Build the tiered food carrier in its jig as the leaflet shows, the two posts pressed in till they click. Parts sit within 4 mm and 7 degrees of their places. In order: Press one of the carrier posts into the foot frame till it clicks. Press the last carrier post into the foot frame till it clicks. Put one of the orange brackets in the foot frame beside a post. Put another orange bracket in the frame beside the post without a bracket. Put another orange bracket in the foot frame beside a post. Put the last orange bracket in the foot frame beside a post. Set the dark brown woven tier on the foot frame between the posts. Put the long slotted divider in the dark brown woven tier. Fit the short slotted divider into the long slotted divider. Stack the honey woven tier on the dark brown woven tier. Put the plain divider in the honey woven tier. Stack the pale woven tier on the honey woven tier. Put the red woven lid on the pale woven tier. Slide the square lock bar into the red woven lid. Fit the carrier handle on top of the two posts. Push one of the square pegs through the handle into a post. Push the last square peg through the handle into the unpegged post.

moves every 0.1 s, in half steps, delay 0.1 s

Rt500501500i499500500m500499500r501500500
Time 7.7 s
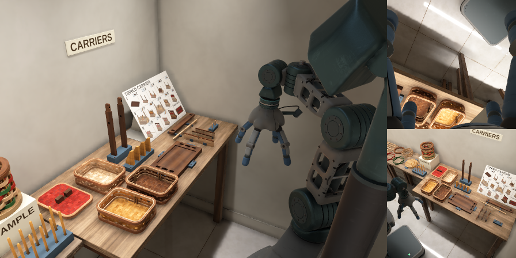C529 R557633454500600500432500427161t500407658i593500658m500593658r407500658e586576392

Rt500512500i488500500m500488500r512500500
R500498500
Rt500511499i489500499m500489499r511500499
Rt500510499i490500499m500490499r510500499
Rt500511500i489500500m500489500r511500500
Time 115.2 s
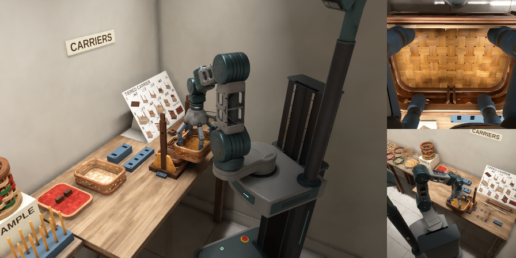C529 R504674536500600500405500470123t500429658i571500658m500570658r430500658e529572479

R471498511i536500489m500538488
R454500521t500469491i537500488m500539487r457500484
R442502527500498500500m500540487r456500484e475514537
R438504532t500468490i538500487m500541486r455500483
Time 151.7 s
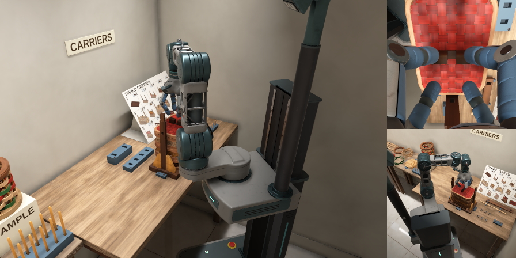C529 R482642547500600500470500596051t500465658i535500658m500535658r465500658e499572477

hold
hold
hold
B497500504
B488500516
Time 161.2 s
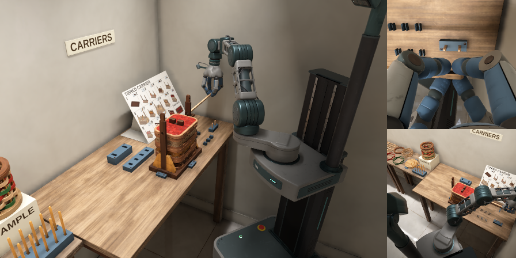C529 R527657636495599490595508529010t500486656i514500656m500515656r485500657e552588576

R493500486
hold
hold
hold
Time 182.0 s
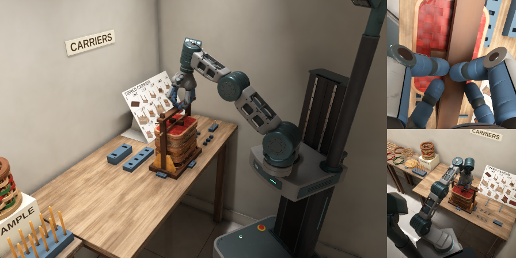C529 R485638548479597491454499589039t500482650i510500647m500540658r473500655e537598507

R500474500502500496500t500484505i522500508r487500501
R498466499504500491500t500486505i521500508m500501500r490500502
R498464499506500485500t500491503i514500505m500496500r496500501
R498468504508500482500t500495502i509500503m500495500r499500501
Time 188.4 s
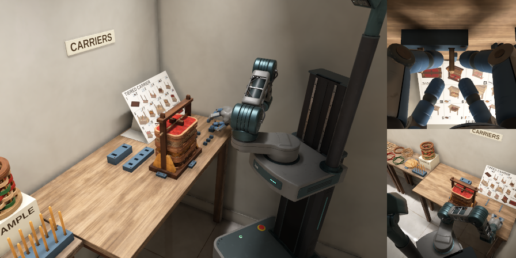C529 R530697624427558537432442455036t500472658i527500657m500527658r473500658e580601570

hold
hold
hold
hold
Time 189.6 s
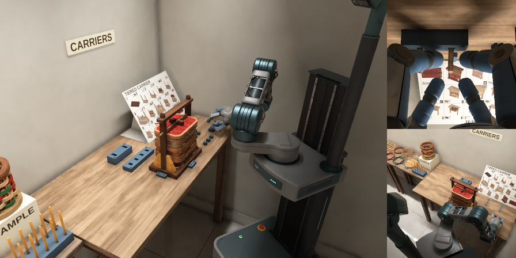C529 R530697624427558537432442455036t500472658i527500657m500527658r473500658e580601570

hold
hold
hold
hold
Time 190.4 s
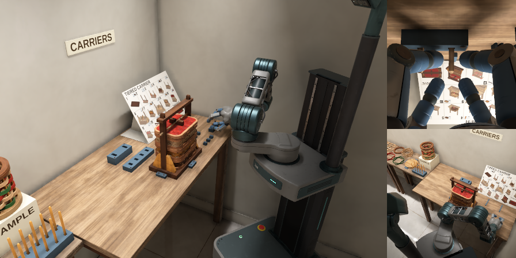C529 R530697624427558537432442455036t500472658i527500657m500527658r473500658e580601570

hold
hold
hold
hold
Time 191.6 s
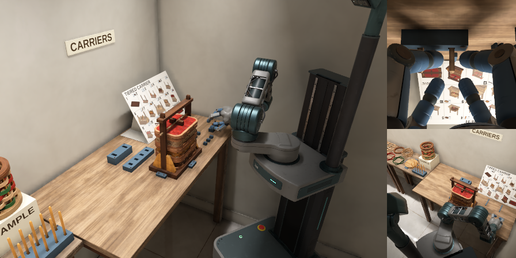C529 R530697624427558537432442455036t500472658i527500657m500527658r473500658e580601570

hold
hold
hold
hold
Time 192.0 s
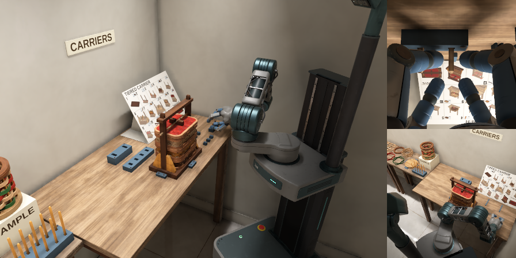C529 R530697624427558537432442455036t500472658i527500657m500527658r473500658e580601570

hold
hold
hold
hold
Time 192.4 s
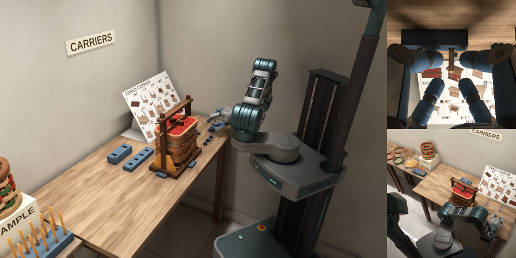C529 R530697624427558537432442455036t500472658i527500657m500527658r473500658e580601570

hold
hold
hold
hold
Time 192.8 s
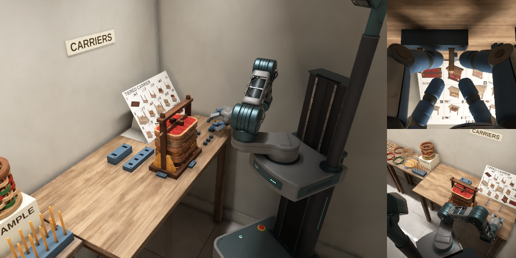C529 R530697624427558537432442455036t500472658i527500657m500527658r473500658e580601570

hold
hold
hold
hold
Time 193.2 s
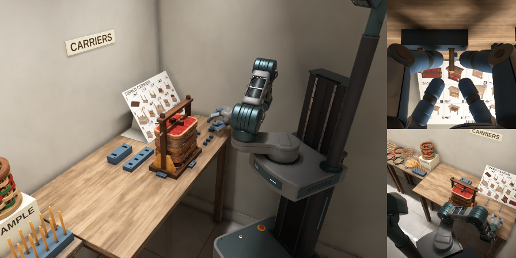C529 R530697624427558537432442455036t500472658i527500657m500527658r473500658e580601570

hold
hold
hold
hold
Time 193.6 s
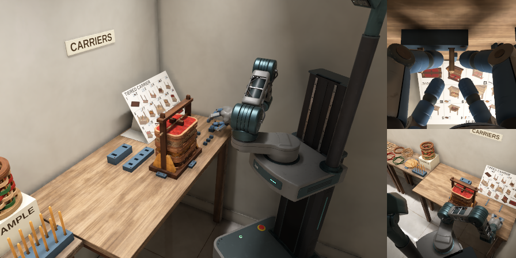C529 R530697624427558537432442455036t500472658i527500657m500527658r473500658e580601570

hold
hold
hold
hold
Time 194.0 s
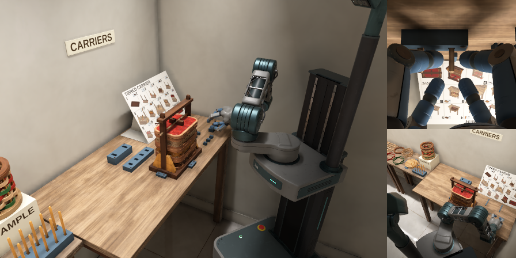C529 R530697624427558537432442455036t500472658i527500657m500527658r473500658e580601570

Rt500504500i497500500m500496500r504500500
R500498500t500505500i495500500m500495500r505500500
Rt500505500m500495500r506500500
Rt500505500i495500500m500495500r506500500
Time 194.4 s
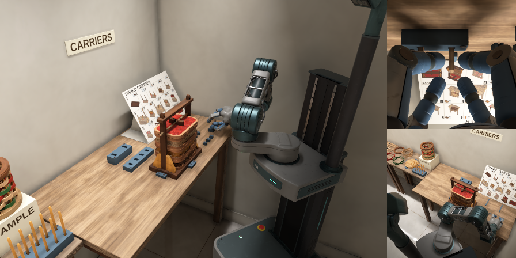C529 R530697624427558537432442455029t500476658i524500657m500524658r476500658e580601570

Rt500505500i495500500m500495500r506500500
Rt500505500i495500500m500495500r506500500
Rt500505500i495500500m500495500r506500500
Rt500505500i495500500m500495500r506500500
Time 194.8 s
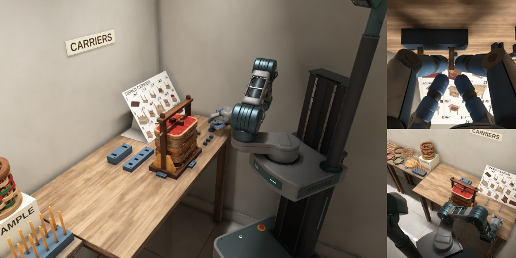C529 R530697624427558537432442455018t500482658i519500657m500519658r483500658e580601570

Rt500505500i495500500m500495500r506500500
Rt500500499i500500499m500495500r506500500
Rt500499499i501500499m500494499r506500499
Rm500494499r506500499
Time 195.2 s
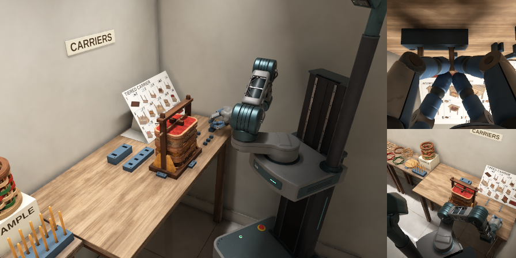C529 R530697624427558537432442455010t500484658i517500658m500513658r489500658e580601570

Rm500494499
Rm500494499
R500492500t500502499i496500499m500495497r506500497
R498484499t500507497i490500495m500488493r513500493
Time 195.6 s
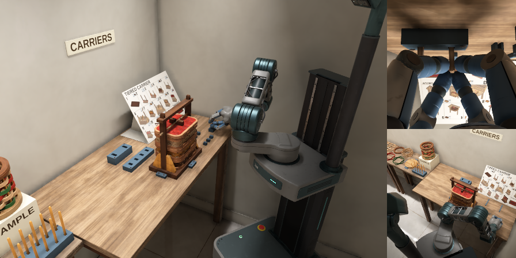C529 R530697624427558537432442455009t500483657i518500657m500512659r490500659e580601570

R498470499t500511494i483500491m500482488r519500488
R499458497497502501500t500511494i484500491m500481488r520500487
R498446488488510503500
R493438475474518509500r519500488
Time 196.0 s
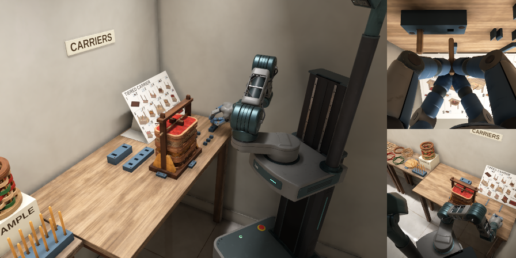C529 R530690623427558537431441457005t500486656i515500656m500510657r492500658e578596566

R489436465459530513500
R490438458449540517500
R488444453444544517500
R487450451442544518500
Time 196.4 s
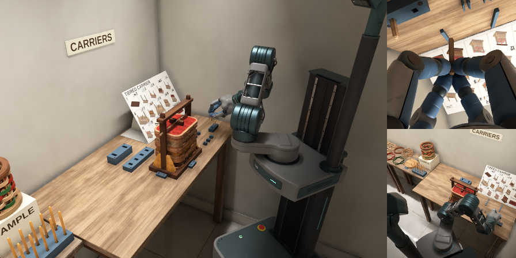C529 R528677616430562536432427495005t500486656i515500656m500510657r492500658e572584555

R487454451442546518500
R486456452444548517500
R487460451445548515500
R487462451445548515500
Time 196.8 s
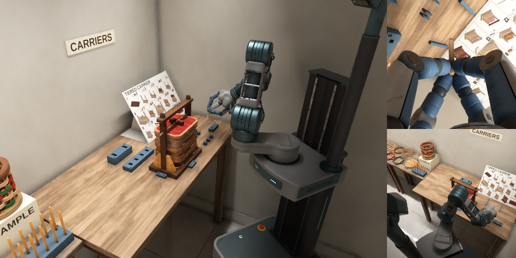C529 R525667605434567533450427547005t500486656i515500656m500510657r492500658e565575540

R488460453445550515500
R486460452446552514500e479492423
R486460452448552514500e483496423
R487462451451554513500e483496429
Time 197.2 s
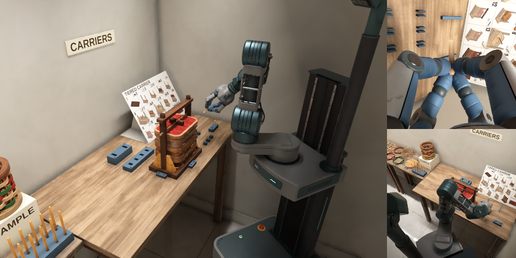C529 R522659595438573530481450585005t500486656i515500656m500510657r492500658e558572523

R489464454451554513500e480498430
R488464451452556514500
R488464447454558515500
R486464446456558516500
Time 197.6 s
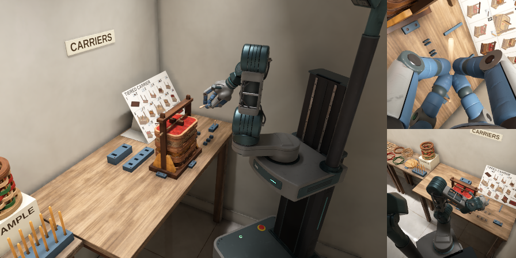C529 R520651584442577528523482596005t500486656i515500656m500510657r492500658e554572508

R486466448456558516500
R486466448458558517500
R484468447462558518500
R481470448463558519500
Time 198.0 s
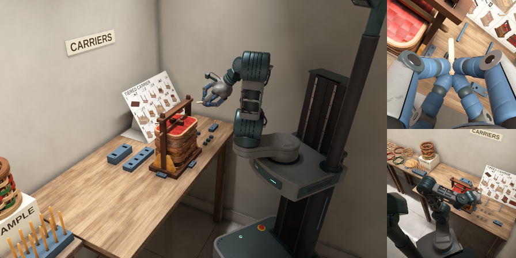C529 R517643573445578529561515578005t500486656i515500656m500510657r492500658e552574492

R480476456467552516500
R482480466473544512500
R483486479481530509500
R485492489489518506500
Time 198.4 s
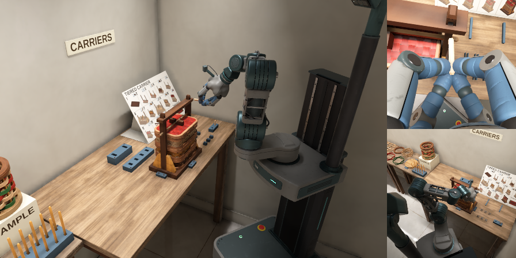C529 R513639564447579531581536546005t500486656i515500656m500510657r492500658e554577479

R493496497
R498498499499502502500
hold
hold
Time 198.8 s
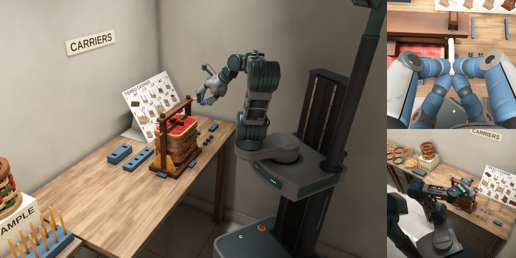C529 R511638563447579531583539540005t500486656i515500656m500510657r492500658e555577477

R499502502502504494500
R499502502506508492500
R496500500505506493500e534500487
R492498503
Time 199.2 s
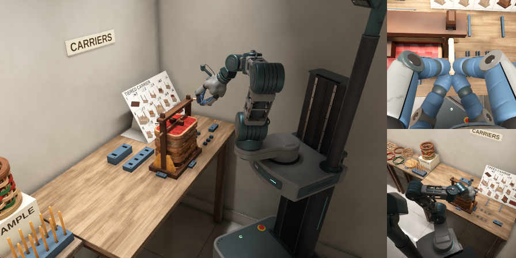C529 R511638564451580535585535539005t500486656i515500656m500510657r492500658e558578475

R491500507
R489502506
R489504504
R491506505
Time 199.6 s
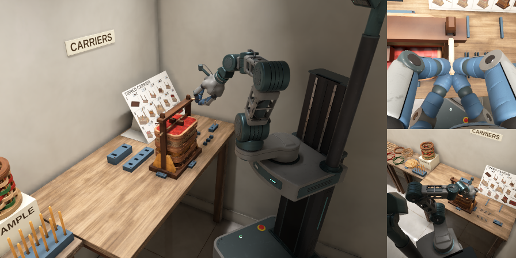C529 R509638565452580535586535538005t500486656i515500656m500510657r492500658e562577476

R491506505
R492504503
R489502504
R486500507
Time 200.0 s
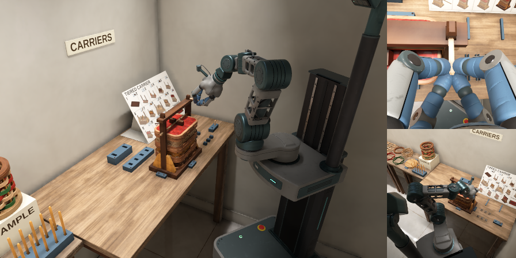C529 R507639566452580535586535538005t500486656i515500656m500510657r492500658e563576478

R485498509
R486498507
hold
R497500501
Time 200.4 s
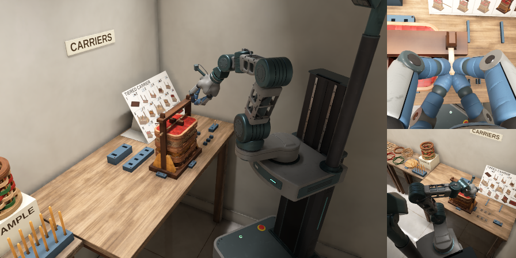C529 R504639567452580535586535538005t500486656i515500656m500510657r492500658e564575481

hold
hold
R497500501t500505498i492499497m500490495r510500495
Rt500501500i500500499m500499500r499500500
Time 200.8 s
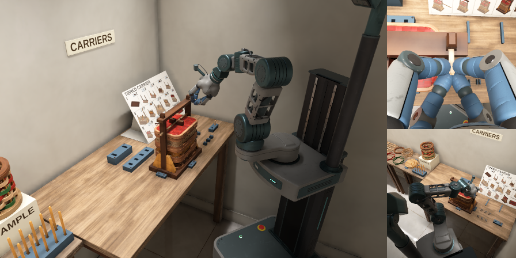C529 R504639567452580535586535538005t500486656i515500656m500510657r492500658e564575481

Rt500498500i502500500m500502500r498500500
R503500499t500496499i504500499m500504499r496500499
R508500497t500491500i508500500m500511499r488500499
R514500493t500489500i510500500r487500499
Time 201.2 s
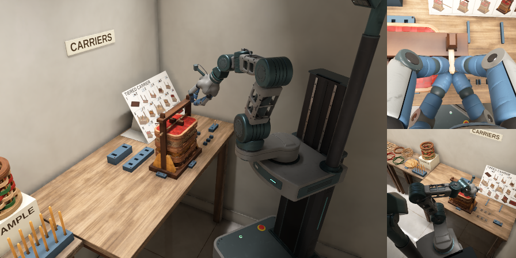C529 R504639567452580535586535538012t500483656i518500656m500514658r488500658e564575481

R523500488t500493501i507500501
R528500486t500499501i500500501r495500500
R523502486t500502501i498500501
R515504485m500501500e500500480
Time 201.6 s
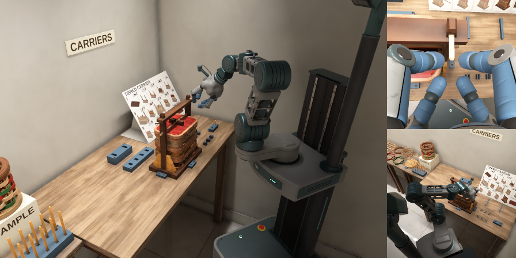C529 R509639565452580535586535538029t500475657i525500657m500523657r477500657e563577477

R504508482e515496487
R495508481e522496490
R494506489e518496495
R493504495e513496499
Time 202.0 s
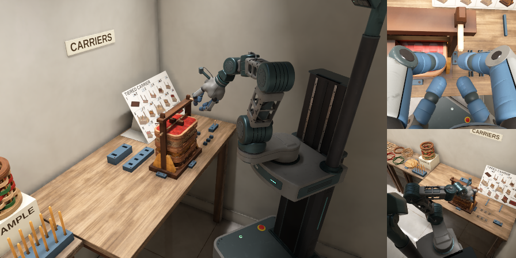C529 R509641561452580535585535538028t500476657i524500657m500523657r477500657e564577473

R491502500e512494507
R488498503e510492513
R484498506
R483498508
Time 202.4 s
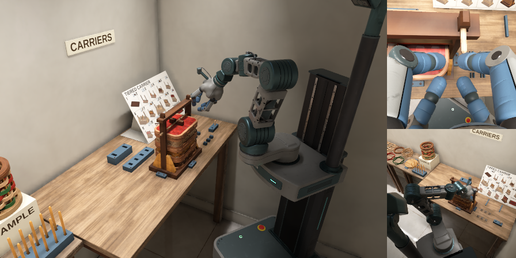C529 R507641561452580535586535538028t500476657i524500657m500524657r477500657e567575475

R486498507
R486498507
R489498504
hold
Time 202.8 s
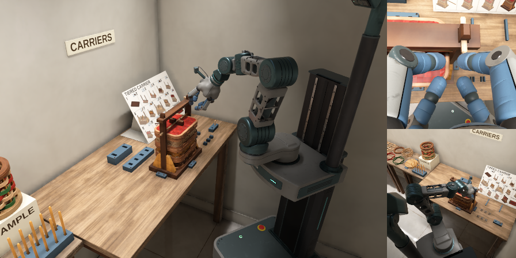C529 R504640563452580535586535538028t500476657i524500657m500524657r477500657e567574478

hold
hold
R508500497t500496500i504500500m500504500r496500500
R517498492
R526496485
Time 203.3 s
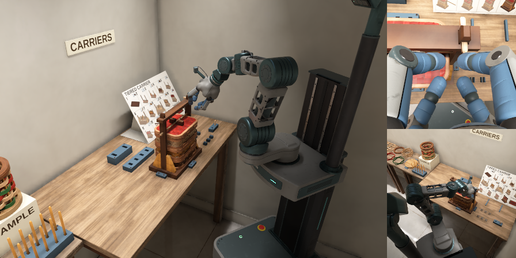C529 R504640563452580535586535538029t500476657i524500657m500524657r476500657e567574477

R534496487501498498500
R538502497507488494500
R540512513515476491500
R540520528523462488500
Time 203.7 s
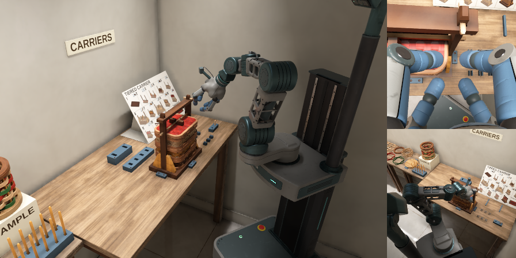C529 R511640560452580535585533542036t500473657i528500657m500527658r473500657e565576472

R540526539529454484500
R537528546532448481500
R532532551533444479500
R530532557535442480500
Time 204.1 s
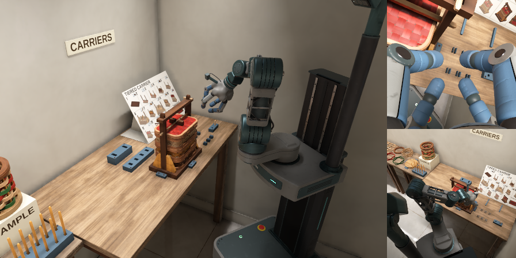C529 R519645567449579535569513571036t500472657i528500657m500527658r473500657e557574479

R526534559537440479500
R526536559539442480500
R525536559538442482500
R524536561540442483500
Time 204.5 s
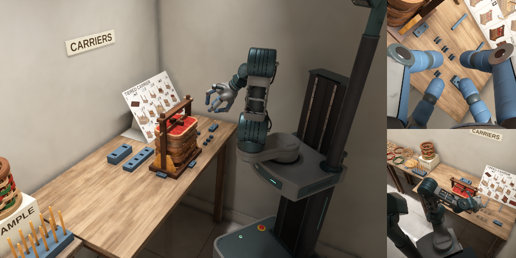C529 R525652580446577533532483593036t500472657i528500657m500527658r473500657e557571498

R521536562540442483500e510504592
R519536561542444483500e508506593
R519536563542444483500e514510593
R521536562543444486500e523514593
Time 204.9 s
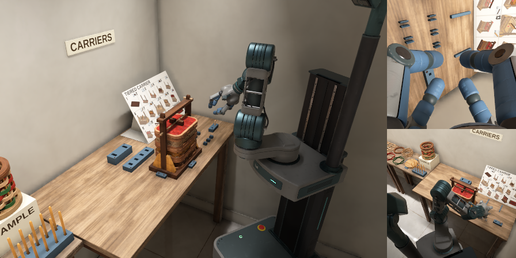C529 R530660593442575531489454588036t500472657i528500657m500527658r473500657e561572517

R522536560543444486500
R522538560545446487500
R520540559547446488500
R520542559550448489500
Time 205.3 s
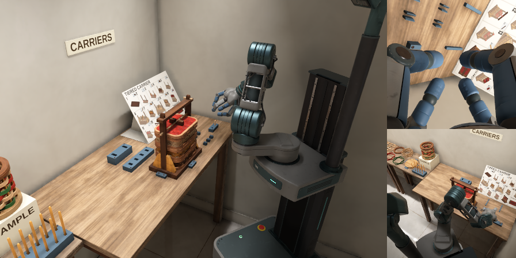C529 R534668606437572530452434558036t500472657i528500657m500527658r473500657e567577537

R519544561553450488500
R517546556553452488500
R515548555555456489500
R513550551555460489500
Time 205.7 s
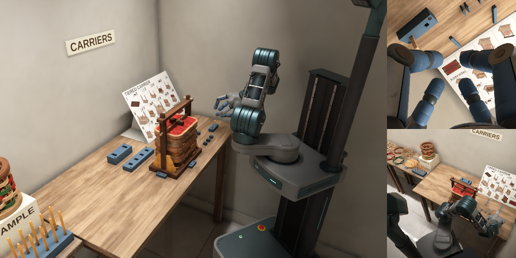C529 R538677618432566530433427509036t500472657i528500657m500527658r473500657e576587553

R509548545552464490500
R502546536545472491500
R495546531535482494500
R484540521521490496500
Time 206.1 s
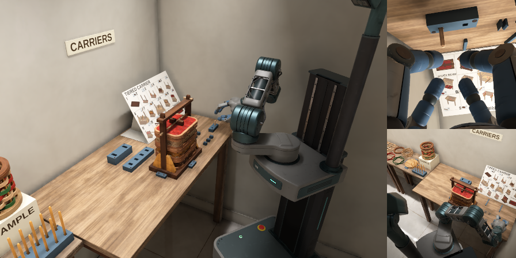C529 R540687628427559535431437464036t500472657i528500657m500527658r473500657e582599563

R476534516
R476528511
R482522507
R489514506
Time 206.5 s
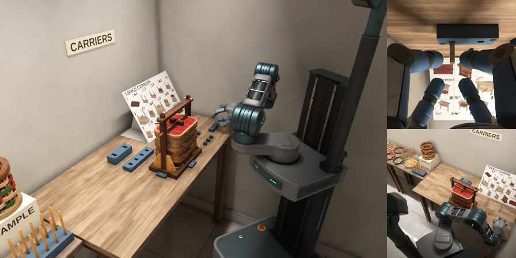C529 R536695632427557537432442455036t500472657i528500657m500527658r473500657e582606568

R494508504
R497504501
R498502499
hold
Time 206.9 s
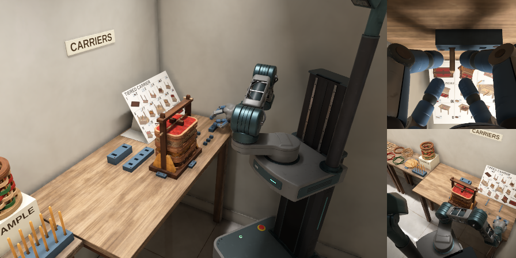C529 R534697633427557537432442456036t500472657i528500657m500527658r473500657e581608569

hold
R498498499501500498500t500505500i495500500m500495500r505500500
hold
Rt500505500m500495500r505500500
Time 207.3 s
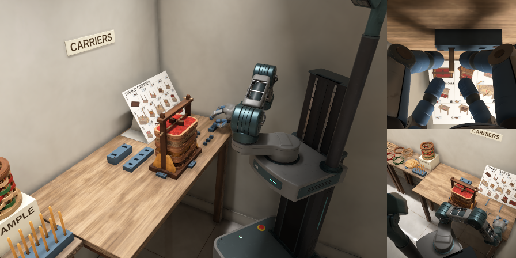C529 R534697633427558537432442455032t500475657i526500657m500526658r475500657e580607569

R500500500502502501500t500505500i495500500m500495500r505500500
Rt500505500i495500500m500495500r505500500
R500500500500500500500t500505500m500495500r505500500
Rt500505500i495500500m500495500r505500500
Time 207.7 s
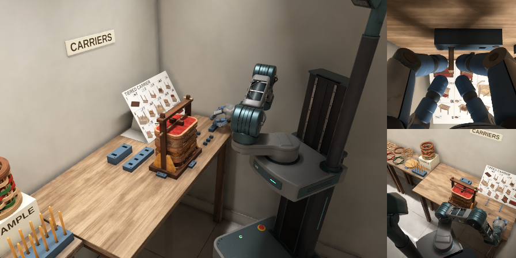C529 R534697633427557538431443455020t500481657i520500657m500520658r481500657e580607569

Rt500505500i495500500m500495500r505500500
Rt500505500i495500500m500495500r505500500
Rt500499500i501500500m500495500r505500500
Rt500499500m500495500r505500500
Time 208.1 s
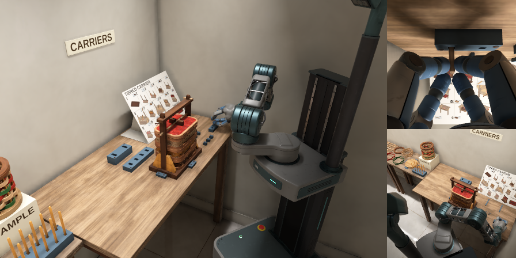C529 R534697633427558538431443455010t500485658i517500658m500514658r486500658e580607569

Rt500499499i501500499m500495500r505500500
Rm500494500r506500500
R500498500t500502499i498500499m500497499r503500499
R500492500t500506498i491500497m500491495r508500495
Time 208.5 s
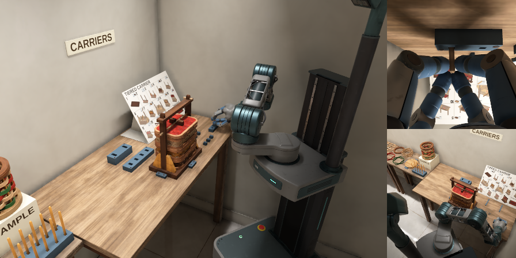C529 R534697633427558538431443455009t500484657i518500658m500511659r489500659e580607569

R498484499t500510495i485500493m500485490r515500490
R500470500t500512494i482500491m500481488r519500488
R499456497498500499500i483500491
R493438486490506502500
